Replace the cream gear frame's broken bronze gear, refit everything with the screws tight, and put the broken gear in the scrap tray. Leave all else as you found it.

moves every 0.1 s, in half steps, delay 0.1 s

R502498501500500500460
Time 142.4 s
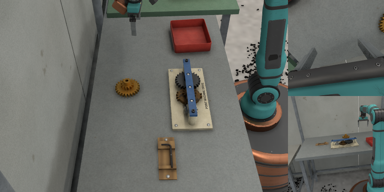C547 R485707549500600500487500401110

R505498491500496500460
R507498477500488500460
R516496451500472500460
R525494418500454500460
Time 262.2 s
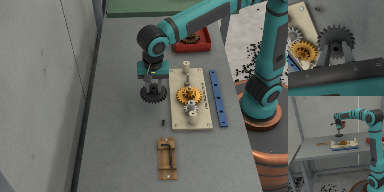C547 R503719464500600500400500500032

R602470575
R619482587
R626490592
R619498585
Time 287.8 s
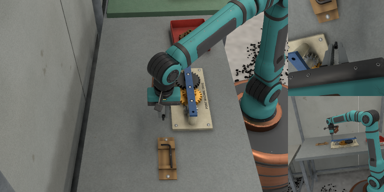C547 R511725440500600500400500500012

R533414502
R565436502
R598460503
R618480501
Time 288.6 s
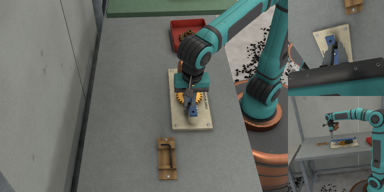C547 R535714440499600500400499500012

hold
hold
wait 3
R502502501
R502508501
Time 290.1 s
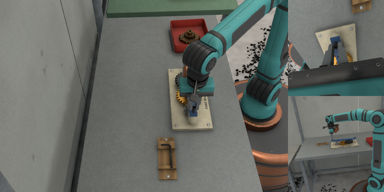C547 R538719440500600501400500500012

R502508501
R501506503
hold
hold
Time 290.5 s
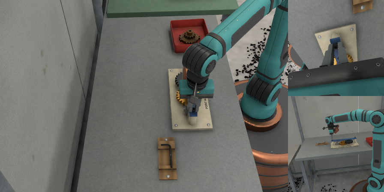C547 R538721440500600501400500500012

hold
hold
R501496503500500500510
hold
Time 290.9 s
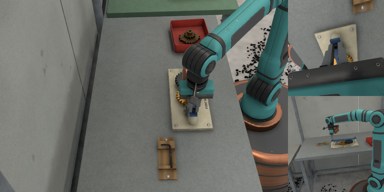C547 R538721440500600501400500500012

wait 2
R504496501
R504490501
R501482496501490503500
R499476491501474504500
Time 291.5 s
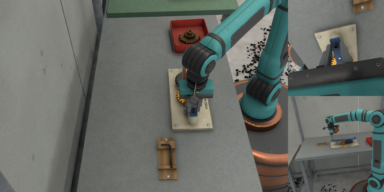C547 R538721440500600501400500500022

R494474479501448509500
R489478469503418511500
R486482458505392516500
R485486451511376518500
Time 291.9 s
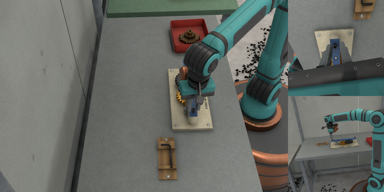C547 R537717437496600502403496476022

R483488448514368521500
R482490446518366521500
R482490446523366520500
R482490446527366521500
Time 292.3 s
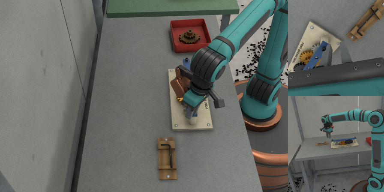C547 R533715427483598502452493413022

R484490446531366521500
R483488448535368522500
R484488446539368521500
R481488448544370521500
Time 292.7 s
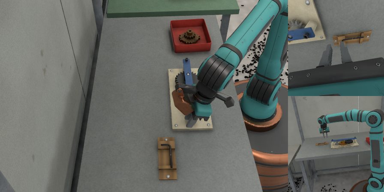C547 R531714419471596501516506402022

R482488446548372522500
R481488448552374521500
R483494448552382521500
R483506455551396519500
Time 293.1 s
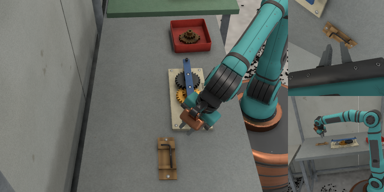C547 R527713410459591501574534442022

R484524465539420515500
R486546479526448511500
R486562491515472507500
R486574498
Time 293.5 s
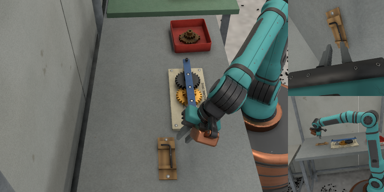C547 R524717404450587500587550496022

R489566501
R493550502
R497530501
R499514502
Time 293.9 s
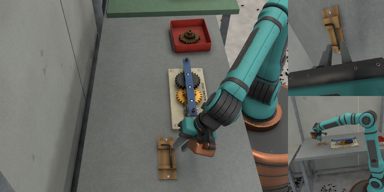C547 R522727403450586500586550500022

hold
hold
hold
R499502502500500500492
R496508501
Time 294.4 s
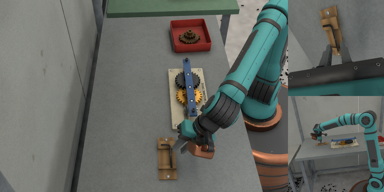C547 R522730403450586500586550500022

R487518500
R481526500
R479532501
R480532502
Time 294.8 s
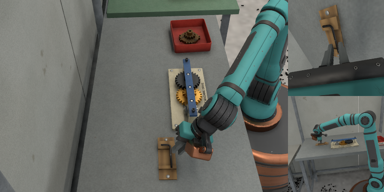C547 R520732403450586500586550500014

R485528501
R487522502
R491514501
R495508503
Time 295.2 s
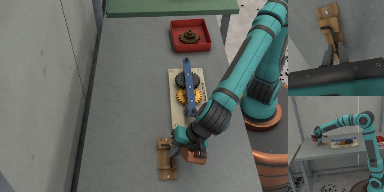C547 R517738403450586500586550500014

R497504501
hold
hold
hold
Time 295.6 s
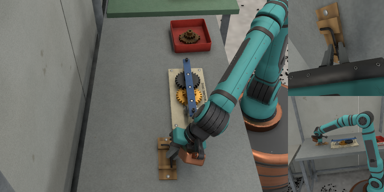C547 R516739403450586500586550500014

hold
R504496501500500500486
hold
hold
hold
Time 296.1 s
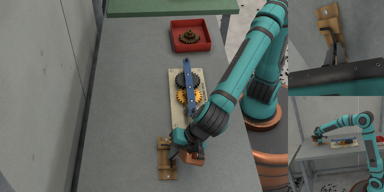C547 R516739403450586500586550500005

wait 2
R501490503
R501482503
R501466503
R502452501
R502438501
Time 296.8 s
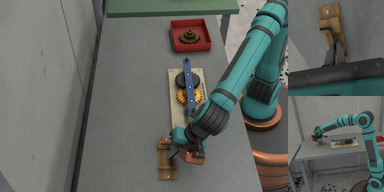C547 R516737403450586500586550500005

R502430501
R501426503
R501424503
R501426503
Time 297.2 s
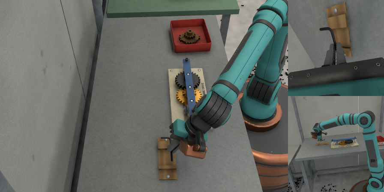C547 R516727403450586500586550500005

R502426501
R504428501498500499500
R505430504495502496500
R507440511487506487500
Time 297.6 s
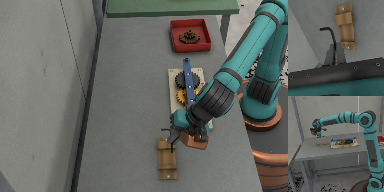C547 R516716403450587500587550500005

R510454520476510475500
R517472531464516461500
R522486541454520447500
R527494545449524437500
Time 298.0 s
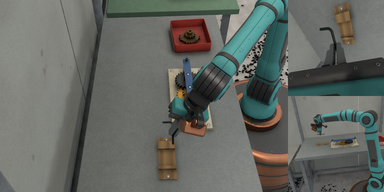C547 R517708406463592490593536488005

R529496547450526429500
R531494548453528424500
R530490550458528421500
R530490550463526419500
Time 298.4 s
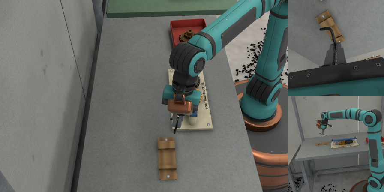C547 R521708413493595470596498472005

R529488552468524416500
R529488554474522414500
R528486555476518412500
R527488553482514414500
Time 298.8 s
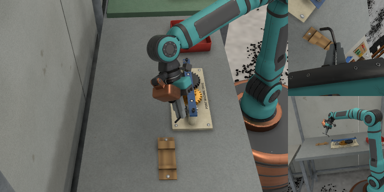C547 R526706421529582451579451463005

R524494550486510420500
R519506540491506436500
R513518530496504454500
R509522518498500474500
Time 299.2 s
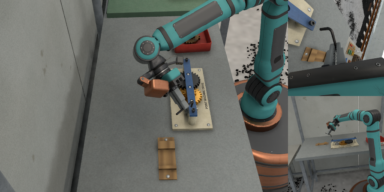C547 R529706429556558441546419464005

R506520508500500487500
R503514503
hold
hold
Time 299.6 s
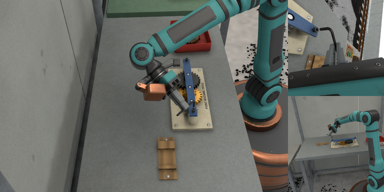C547 R530709431562550440536414465005

hold
hold
R504500501500498500500
R504504501
R504508501
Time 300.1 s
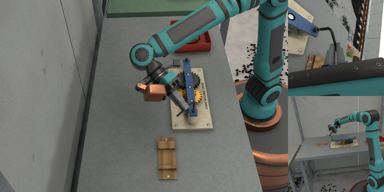C547 R530710431563550440536414465005

R504510501500498500500
R504508501
R504508501
R504504501500494500500
